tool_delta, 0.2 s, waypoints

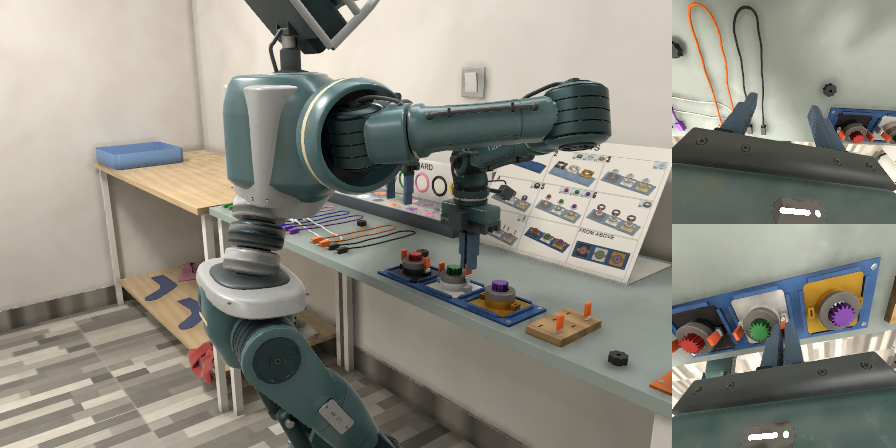R 251 386 1095, 1 100 0, 60 0 -80, 5. L 150 325 1438, -1 100 0, 44 0 -90, 70. Base. Camera 456, -1 26 96, 100 3 0

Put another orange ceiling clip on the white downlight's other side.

R499500503500500500495 L500501500500501500500 B500500500
